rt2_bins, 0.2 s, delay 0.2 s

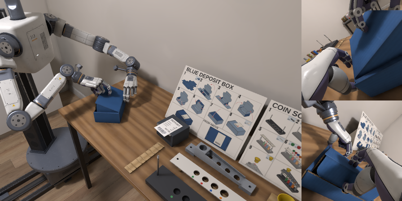R 506 -115 882, 38 3 -92, 92 6 38, 49, tips 14 16 124, 24 79 125, 6 80 126, -10 40 66, -21 39 59. L 626 -64 823, 1 -34 -94, -9 94 -34, 44, tips 15 -17 124, 23 -76 125, 7 -77 125, -10 -40 66, -21 -39 60. Base. Camera 914 -1066 1553, -12 80 -58, 99 15 0

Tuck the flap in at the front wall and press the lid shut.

0 120 127 122 126 152 128 159 128 126 128 128 128 128 128 129 128 128 128 128 128 128 128 128 128 128 128 128 128 138 128 128 128 128 128 128 128 128 128 128 128 128 128 128 128 128 128 128
